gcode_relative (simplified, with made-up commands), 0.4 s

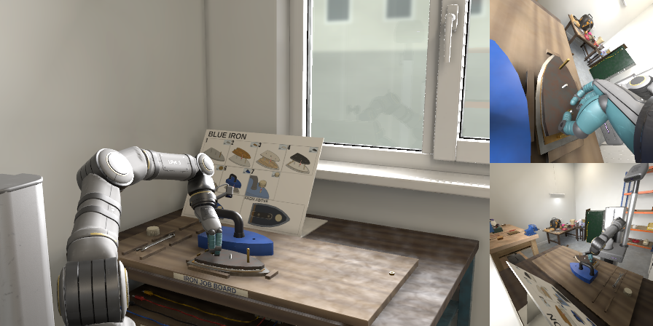R 482 5 39, 2 0 -100, -77 -64 -1, 9, tips 14 25 90, 15 55 91, 5 37 62. Base. Camera -578 -574 498, 89 42 -19, 42 -91 -1

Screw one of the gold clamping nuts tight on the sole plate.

G91 G1 X-0.1 Y0.2 Z0.3 A-0.1 B-0.2 C41.3 S8.5
